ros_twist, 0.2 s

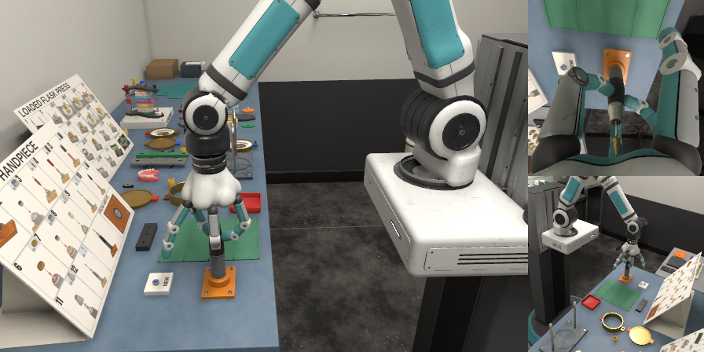R 481 67 108, -1 0 -100, -68 73 0, 20, tips 0 -18 133, 90 -29 145, 11 14 133, -11 15 133, -89 -29 145. Base. Camera 392 720 558, -1 -90 -44, -100 1 -1

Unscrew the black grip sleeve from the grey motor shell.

twist: {linear: {x: -0.001, y: -0.002, z: 0.000}, angular: {x: 0.04, y: -0.01, z: 1.95}}
gripper: {position: 0.005}
thumb: {thumb_x: 0.000, thumb_y: 0.000, thumb_z: 0.000}
index: {index_x: 0.000, index_y: 0.000, index_z: 0.000}
middle: {middle_x: 0.000, middle_y: 0.000, middle_z: 0.000}
ring: {ring_x: 0.000, ring_y: 0.000, ring_z: 0.000}
little: {little_x: 0.000, little_y: 0.000, little_z: 0.000}
cmd_vel: {linear: {x: 0.000, y: 0.000}, angular: {z: 0.00}}
